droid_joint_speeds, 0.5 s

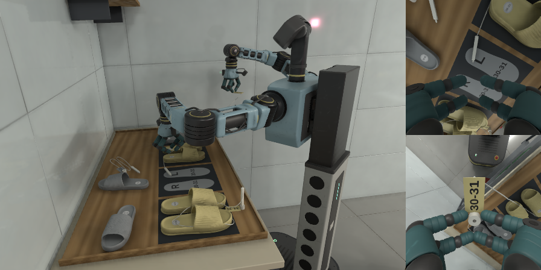R joints 114 34 -89 94 -69 102 145, 457 -118 274, 0 0 -100, -12 99 0, 16, tips 19 -15 110, 19 18 109, -19 6 107, -19 -6 107. L joints 107 86 -103 114 -87 93 -75, 399 389 126, -1 0 -100, -23 -97 0, 18, tips 19 17 109, 19 -17 109, -19 -17 109, -19 16 109. Torso joints 636. Base. Camera -381 1054 599, 62 -69 -37, -75 -66 -3

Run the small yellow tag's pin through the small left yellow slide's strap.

[0.00, 0.00, 0.00, 0.00, 0.00, 0.00, 0.00, 0.98, 0.000, 0.000, 0.000, 0.000, 0.000, 0.000, 0.000, 0.000, 0.000, 0.000, 0.000, 0.000, -0.13, 0.00, -0.05, -0.01, -0.08, -0.16, 0.00, 0.84, 0.000, 0.000, 0.000, 0.000, 0.000, 0.000, 0.000, 0.000, 0.000, 0.000, 0.000, 0.000, 0.000, 0.000, 0.000, 0.000]
